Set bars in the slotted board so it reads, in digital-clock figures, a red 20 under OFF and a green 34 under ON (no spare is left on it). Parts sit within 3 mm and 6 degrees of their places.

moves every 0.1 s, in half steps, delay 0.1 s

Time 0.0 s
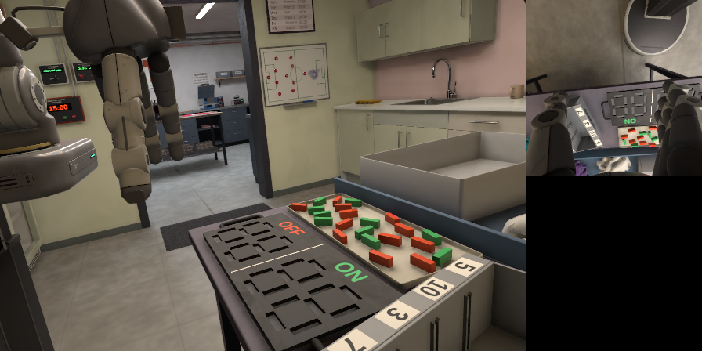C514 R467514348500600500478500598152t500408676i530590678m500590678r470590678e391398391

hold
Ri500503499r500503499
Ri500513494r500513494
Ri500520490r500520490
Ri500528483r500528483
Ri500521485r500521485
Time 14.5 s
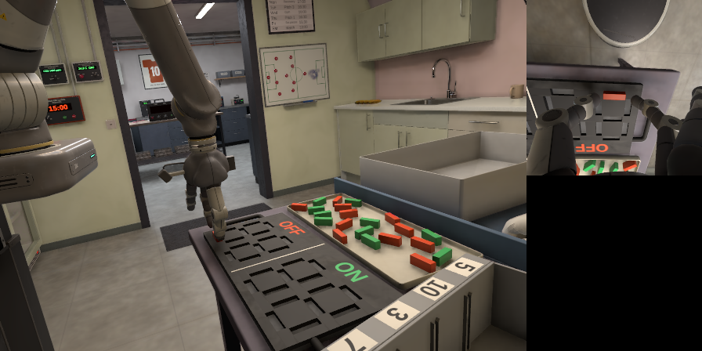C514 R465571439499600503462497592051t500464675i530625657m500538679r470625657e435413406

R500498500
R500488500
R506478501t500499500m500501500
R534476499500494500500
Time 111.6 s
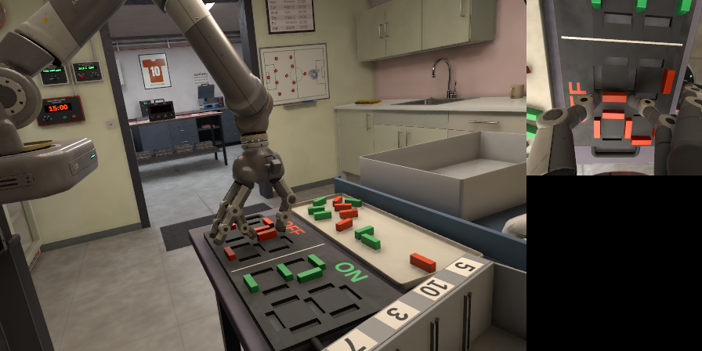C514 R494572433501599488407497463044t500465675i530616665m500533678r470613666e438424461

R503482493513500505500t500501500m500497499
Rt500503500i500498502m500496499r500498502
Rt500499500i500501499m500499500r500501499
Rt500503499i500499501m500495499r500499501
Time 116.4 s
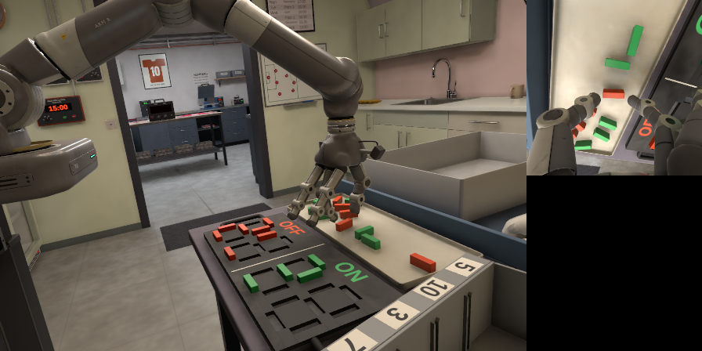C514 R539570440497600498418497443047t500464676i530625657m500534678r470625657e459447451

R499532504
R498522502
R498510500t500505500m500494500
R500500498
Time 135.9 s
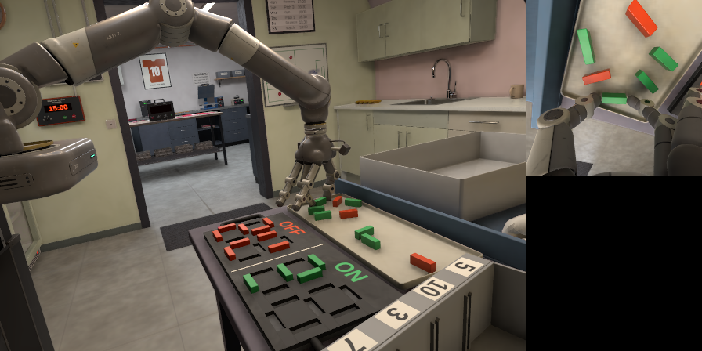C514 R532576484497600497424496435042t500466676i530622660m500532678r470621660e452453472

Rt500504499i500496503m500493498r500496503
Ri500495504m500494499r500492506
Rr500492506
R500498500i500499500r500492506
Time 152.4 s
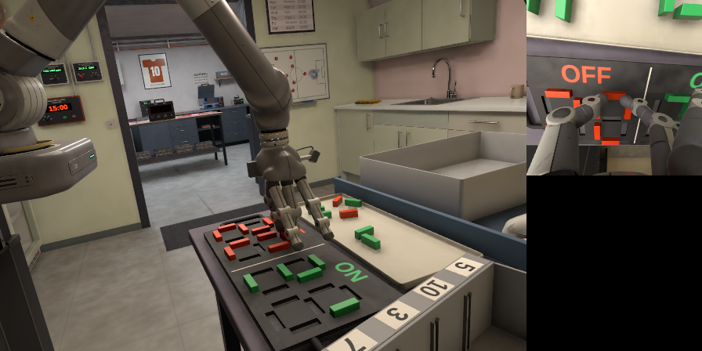C514 R505571428501600497538496408020t500477675i530625657m500520677r470619662e446422433

R500516502t500494500m500507501
R500508502t500486501m500516502
R500498502t500483501m500518502
R500494500t500486500m500519502
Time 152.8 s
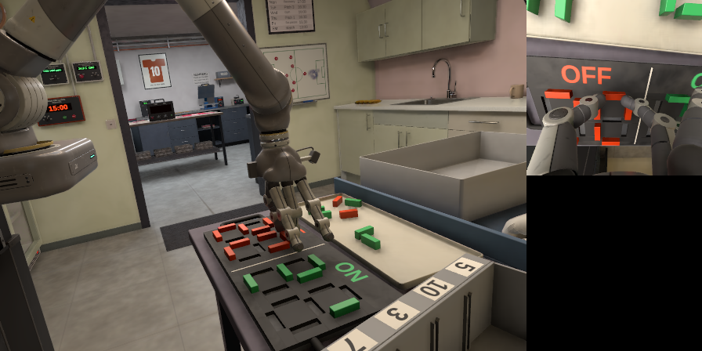C514 R505572428501600497538496408033t500470676i530625657m500526677r470619662e446422433

Rt500496500m500505500
Rt500502500m500498500
Rm500495500
hold
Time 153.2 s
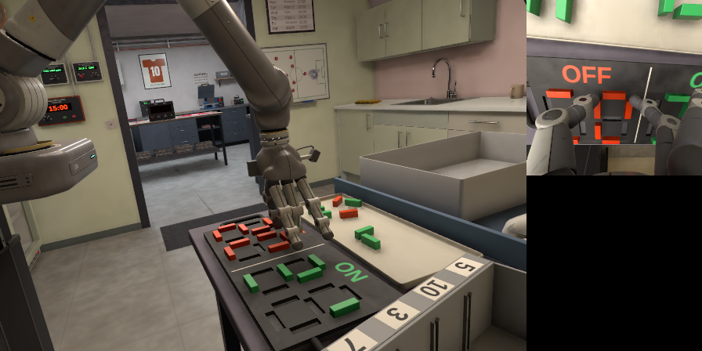C514 R505571428501600497538497407049t500463676i530625657m500536678r470619662e446422433

R500498500
R500488500
R505478503t500504500m500495500
R524476517500506500500t500512500m500487500
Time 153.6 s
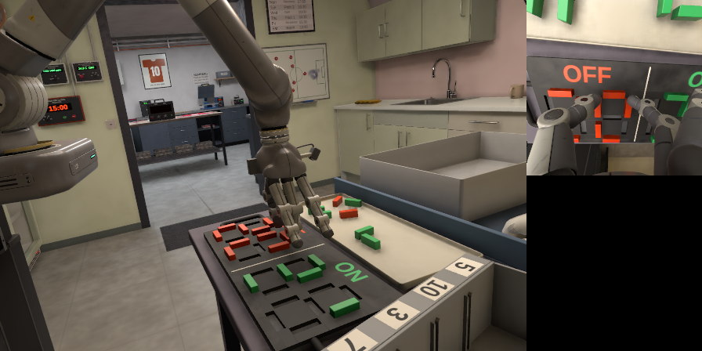C514 R505569428501600497538497407045t500465676i530625657m500533678r470619662e445421433

R549480534500512500500t500512500m500487500
R568488548500516500500t500505500m500498499
R578496557500518500500t500504499i500499501m500494498r500505496
R582500558500518500500t500503500i500499500m500496500r500506495
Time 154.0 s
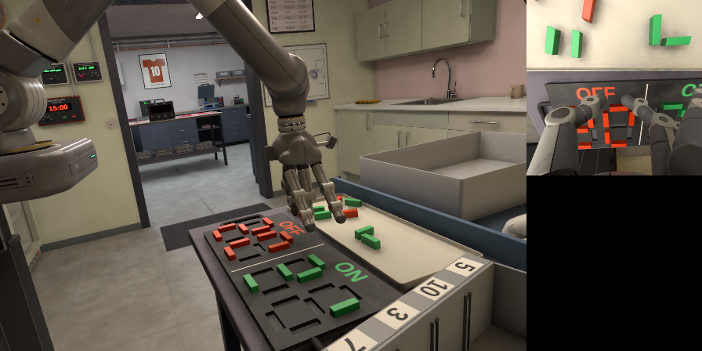C514 R517565436501600497528497404025t500475676i530625657m500523678r470619662e447424438

R582502558500520500500t500503499m500495499r500505496e535552529
R582502558500520498500t500506498i500497502m500492497r500499500
R580502556500518498500t500502500i500504497m500500501r500501498
R568508548500516498500t500501500i500505496m500498500r500501499
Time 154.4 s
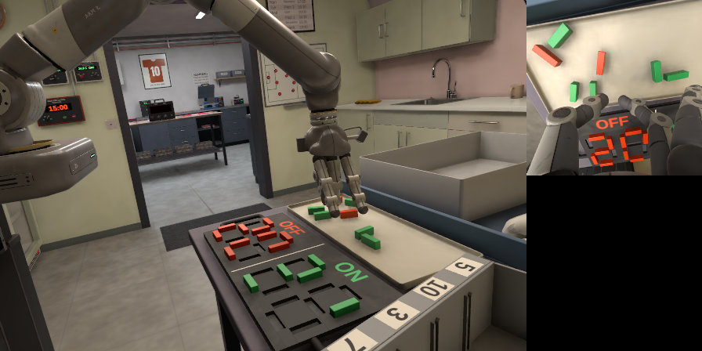C514 R535566449500600496513496401013t500479675i530618663m500515676r470621660e455436445

R556512539502512498500t500504499i500503498m500494498r500496503
R534516523502508498500t500500501i500504496m500499500r500501499
R516516509m500504502r500502498
R504512501i500504496
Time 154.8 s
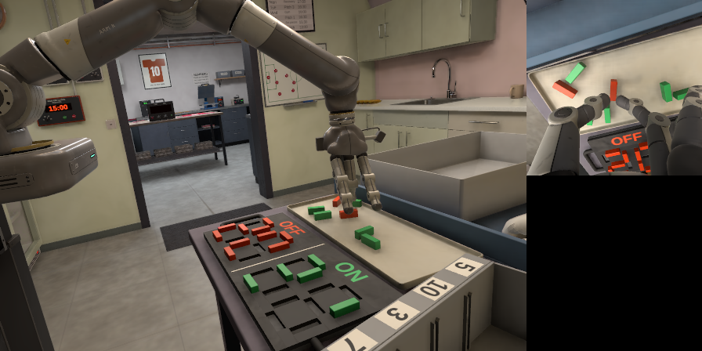C514 R545569456499600496505496400010t500480675i530621660m500514676r470621659e461448450

R502506500i500503497
hold
hold
Ri500503497
hold
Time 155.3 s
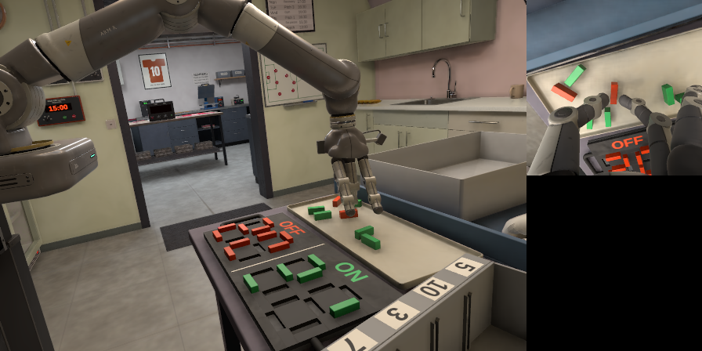C514 R546570456500600497505497400016t500479676i530619662m500518678r470624657e461450450

R500502500i500503497
R500518500i500503497
R500532500i500506494
R500528500500502500500
R500514498t500504500m500495500
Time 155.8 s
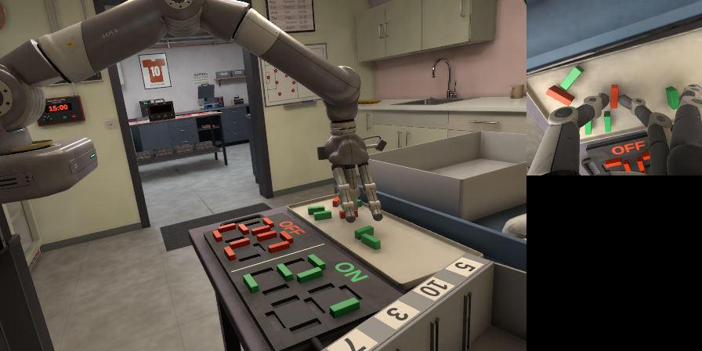C514 R546574456500600497505497400016t500479676i530618663m500518678r470624657e462452450

R498504498t500505500m500494500
Rt500505500m500494500
R500498500t500501500m500497499
Rt500504498i500503497m500493497r500498503
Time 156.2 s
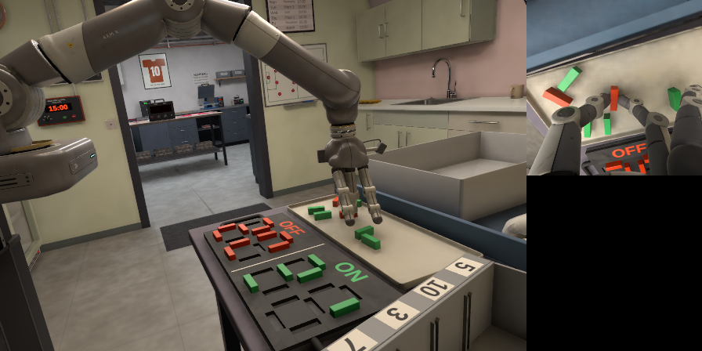C514 R545575456500600497504497400010t500482676i530619662m500515679r470624657e463453450

Ri500500499r500495504
Rt500506498i500498501m500492497r500493506
R500498500i500499501r500492506
R500488500t500505499i500501499m500493498r500492506
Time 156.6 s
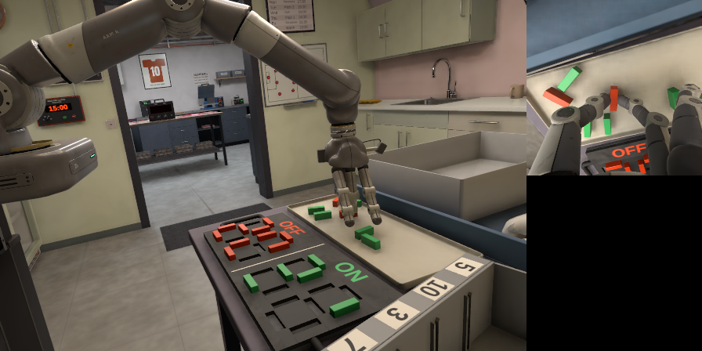C514 R545575456500600497504497400009t500482676i530613667m500514679r470619662e463453450

R498472498500498500500r500493505
R481456488500496500500r500494504
R463446471500492500500t500504498i500498501r500496503
R441458454500488500500i500497502m500493497
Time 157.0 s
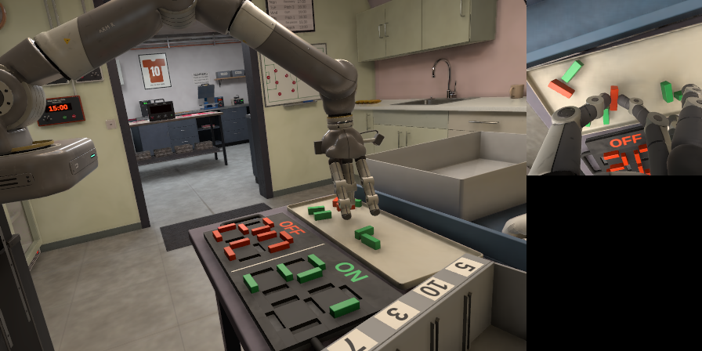C514 R543568454501600497507497400009t500482676i530615665m500515679r470611667e460448450

R424478441500486502500i500496502
R414494437500488502500i500497502
R412498435500488500500t500504499
R412498435498488502500
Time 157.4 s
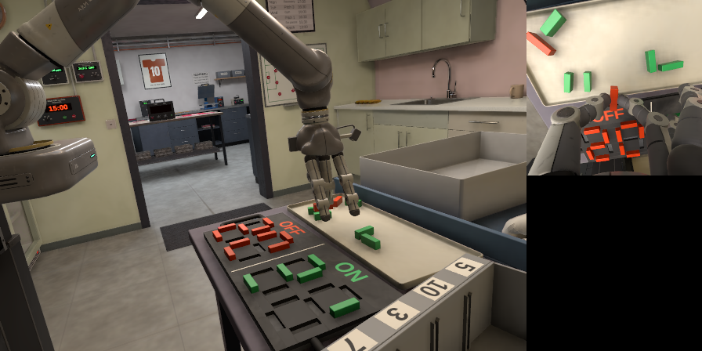C514 R526564441501600497516497401009t500482676i530610668m500515679r470609669e452431443

R414498435498486502500
R416500437500486502500m500494498r500501499
R414500435500488502500e465460454
R414500435500488502500e465464454
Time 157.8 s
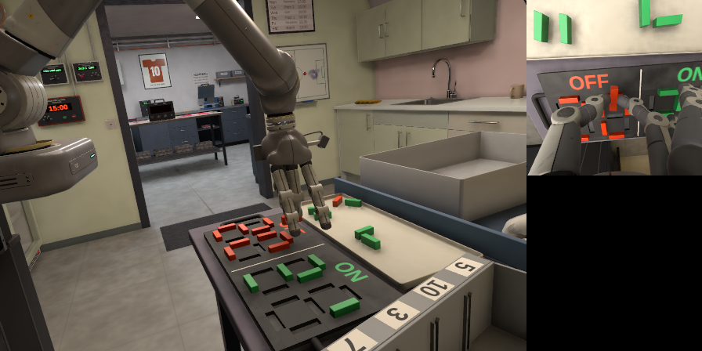C514 R507564427502600497527497404009t500482676i530610668m500515679r470609669e444420435

R416504437498488502500e468468458
R426510445498488500500e478478464
R439518454500490500500e487488470
R461522470500494502500e500502480
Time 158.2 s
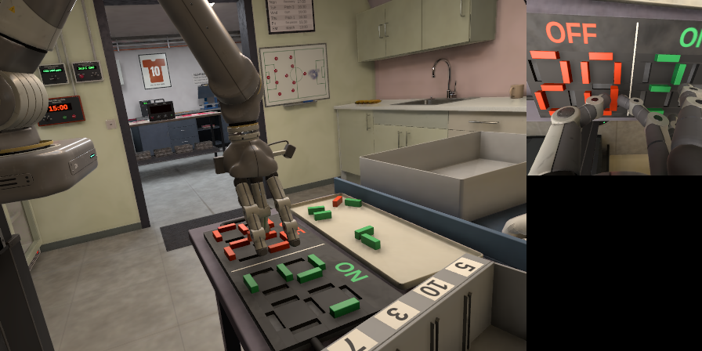C514 R489565414502600497536496407009t500482676i530610668m500515679r470610668e437413426

R483522487e510508490
R495514497
R500506500
R500502500
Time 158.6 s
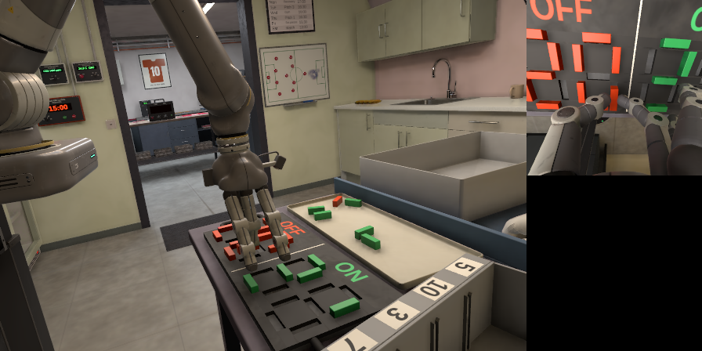C514 R485569411501600497537497407009t500482676i530610668m500515679r470610668e437413422

R500502500
hold
hold
hold
R502508500
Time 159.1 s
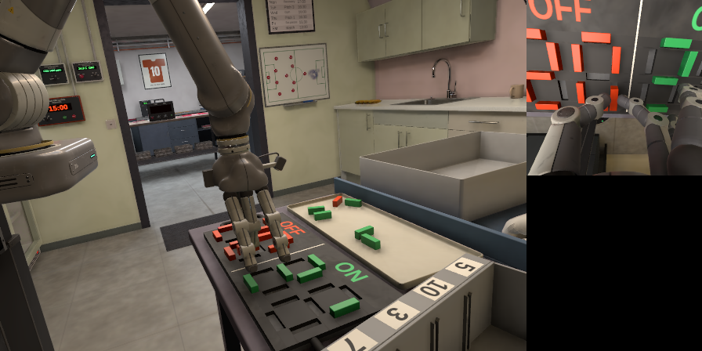C514 R485569411501600497537497407009t500482676i530610668m500515679r470610668e438414422

R502516500
R502516500498500498500
R502512500t500503499m500495498
R498508502500500500500t500501500m500498500
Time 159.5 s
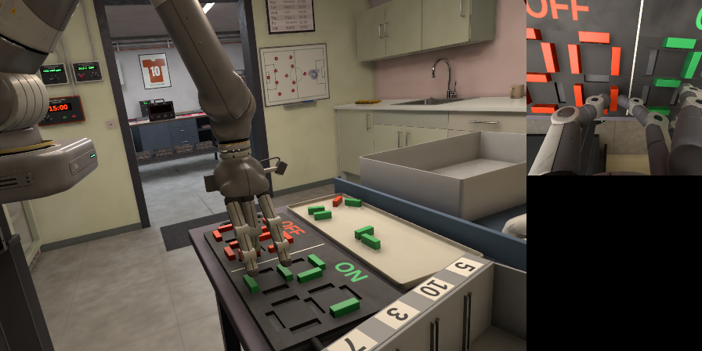C514 R486572411502600496537496407009t500482676i530610668m500515679r470610668e440415423

R500506500t500499500m500501500
Rt500498500m500502500
R500498500t500496500m500503500
R500482498t500496500m500504500
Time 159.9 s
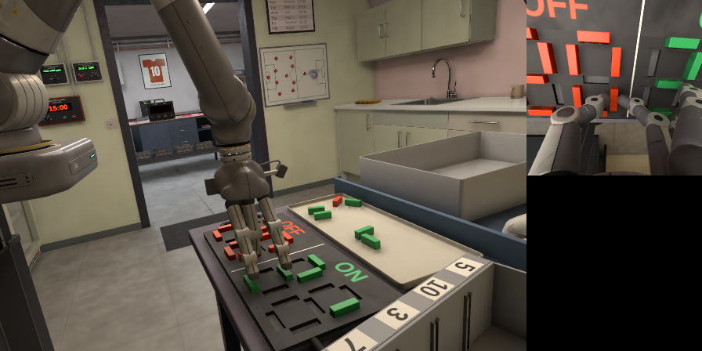C514 R486573411501600496537496407012t500481676i530610668m500516679r470610668e441416423

R499468496i500503498m500504500r500503498
R498476498t500499499i500508494m500502499r500508494
Ri500511492r500511492
Ri500510492r500510493
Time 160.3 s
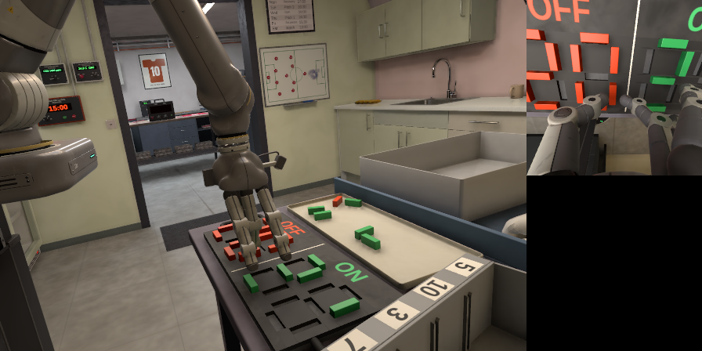C514 R485569411502600496537496407019t500478676i530613666m500520679r470613666e437413423

Ri500507494r500507495
R500500500502506500500t500499500m500501500r500503497
R500500500502544500500
R500500500502582498500i500501499r500502498
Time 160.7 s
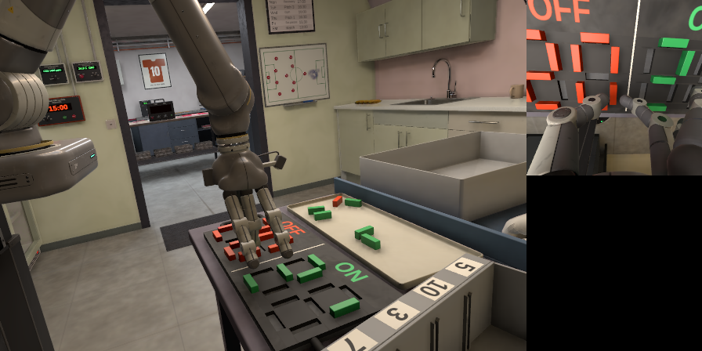C514 R485569411502600497535496407019t500478676i530623658m500520678r470623658e438413423

R500500500501598496500i500501499
R500500500501602496500
R500500500502600498500
R500498500500600498500
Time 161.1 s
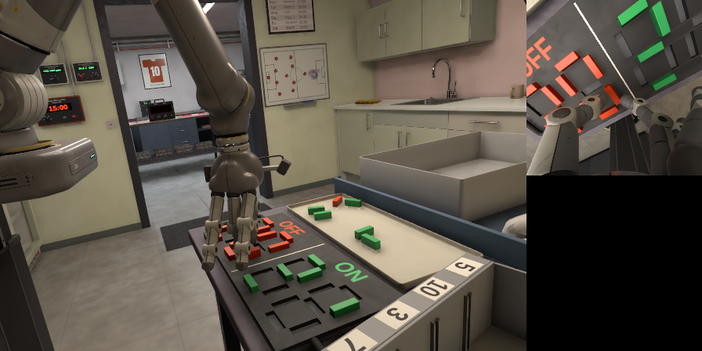C514 R485569411502600497466498406021t500477676i530624657m500521678r470622659e438414430

R500498500499600496500
R500502502502594498500e504510536
R500510500503558503500
R500518500502518508500
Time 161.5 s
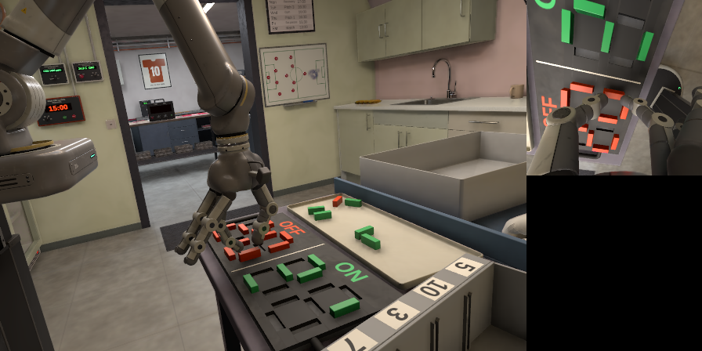C514 R485569411501600497410500456021t500477676i530624657m500521678r470623659e439416440

R500520502501500506500
R500516502
R500514500
R500516502
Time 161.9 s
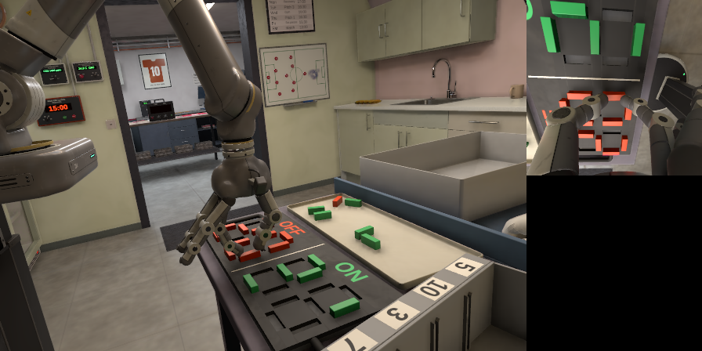C514 R485571411497600498407497463020t500477675i530624657m500520677r470623659e442419441

R500516502t500502500i500499501m500498500r500501499
Rt500503499i500498502m500496500
R498506502t500499500m500500501r500502498
R498496502t500493500i500501500m500507501r500503497
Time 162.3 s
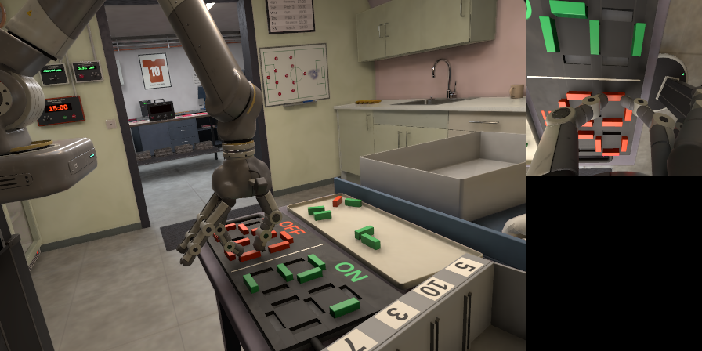C514 R485572411497600498407497463020t500477675i530624657m500520676r470622659e442420441

R498494500t500488501m500513502r500504496
Ri500501499m500512501
hold
Ri500502498
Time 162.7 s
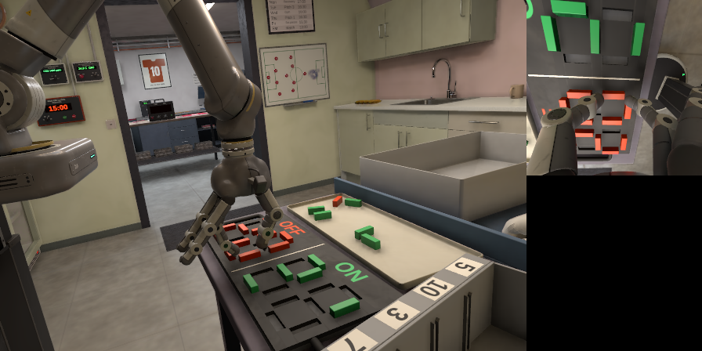C514 R485571411497600498407497463038t500468676i530623658m500530678r470622660e442419441

R500498500t500498500i500503497
R502486502
R506476507t500498500m500502500
R523474532500506500500
